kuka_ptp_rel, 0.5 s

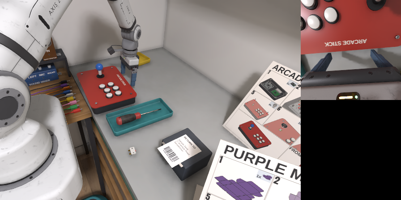R joints -41 53 91 6 39 36, 488 385 46, -9 0 -100, 0 100 0, 110. Torso joints 570. Base. Camera 184 -346 554, 40 66 -63, 88 -48 6

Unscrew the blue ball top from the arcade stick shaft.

PTP_REL {A1 -2.53, A2 -8.43, A3 3.67, A4 -0.88, A5 3.79, A6 25.19}
GRIP(52.3)
